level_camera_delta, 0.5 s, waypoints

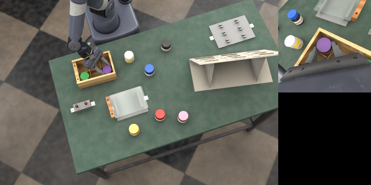R -255 1591 688, 58 74 -33, -49 0 -87, 48. Base. Camera 1652, -4 94 33, 100 5 0

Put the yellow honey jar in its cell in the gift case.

R499488499500500500515 B500500500
